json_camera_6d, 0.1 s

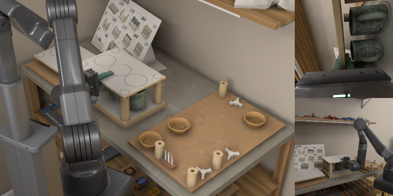R -151 -91 1820, 75 -38 54, -1 81 58, 10. Base. Camera 1142, 1 -81 -58
{"arm": {"position": [-0.151, -0.091, 1.820], "rotation": [0.662, 0.444, -0.604, -0.011, 0.811, 0.585], "gripper": 0.010}, "base": [0.000, 0.000, 0.000]}

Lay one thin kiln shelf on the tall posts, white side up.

{"arm": {"position": [-0.151, -0.086, 1.823], "rotation": [0.656, 0.442, -0.611, 0.007, 0.807, 0.591], "gripper": 0.023}, "base": [0.000, 0.000, 0.000]}
